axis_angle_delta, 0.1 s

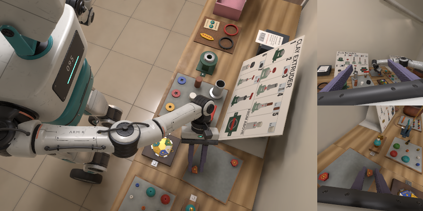R 589 -155 39, 10 -66 -75, -99 -14 0, 32. L 266 321 391, 81 -58 -7, -53 -78 33, 128. Base. Camera 481 -360 1011, -7 40 -91, 98 19 1

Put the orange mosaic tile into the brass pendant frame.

right position: 0.0 0.1 -0.7; rotation: 0.05 0.21 0.98 0.4
left position: 0.0 0.0 0.0
base: 0.0 0.0 0.0
